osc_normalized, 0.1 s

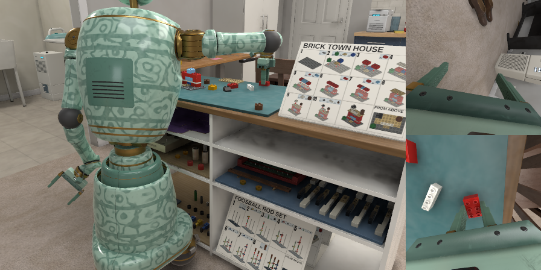R 553 -505 821, -1 0 -100, 95 -32 -1, 30. L 18 392 362, -43 63 -64, -4 70 72, 110. Base. Camera -1089 -561 1148, 91 21 -36, 22 -97 -1

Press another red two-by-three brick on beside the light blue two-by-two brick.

[-0.003, 0.091, 0.061, 0.000, 0.000, 0.000, 1.00, 0.000, 0.000, 0.000, 0.000, 0.000, 0.000, -1.00, 0.000, 0.000, 0.000]
